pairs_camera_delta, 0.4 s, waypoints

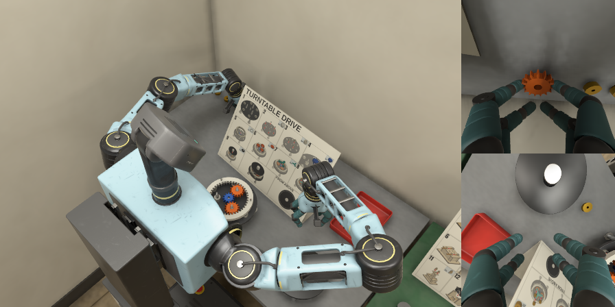R 238 195 1307, 4 62 79, -100 3 2, 46, tips 19 -31 131, 19 31 131, -19 31 131, -19 -31 131. L 57 -193 1760, 27 32 91, -79 -47 40, 40, tips 19 28 131, 19 -29 131, -19 -11 127, -19 11 127. Base. Camera 1310, -4 -61 -79

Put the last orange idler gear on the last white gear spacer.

R: position x=+0 y=+0 z=+0 grip=-1 thumb thumb_x=+0 thumb_y=+0 thumb_z=+0 index index_x=+0 index_y=+0 index_z=+0 middle middle_x=+0 middle_y=+0 middle_z=+0 ring ring_x=+0 ring_y=+0 ring_z=+0 | L: position x=-121 y=+22 z=-79 rotation rx=-0.9 ry=-16.2 rz=-21.4 grip=-15 thumb thumb_x=+0 thumb_y=-12 thumb_z=-3 index index_x=+0 index_y=+20 index_z=-5 middle middle_x=+0 middle_y=+0 middle_z=+0 ring ring_x=+0 ring_y=+0 ring_z=+0 | base forward=+0 left=+0 turn_left=+0.0
